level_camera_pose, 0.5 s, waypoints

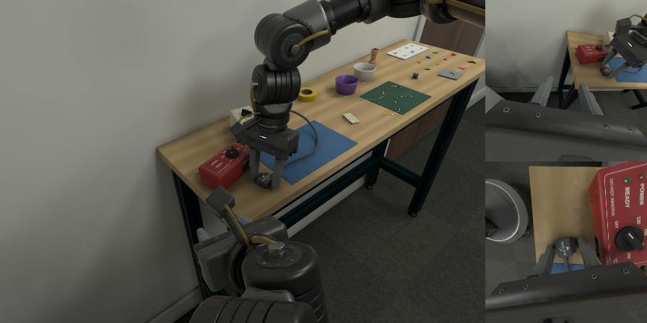R 27 479 529, -10 98 -15, -80 1 60, 46. L -50 396 321, -37 51 78, 90 0 43, 50. Camera 496, -3 63 77, 100 4 0
R507620382490598485420501560046 L487599330463551578590500543050

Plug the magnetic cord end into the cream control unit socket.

R507620382490598485420501560020
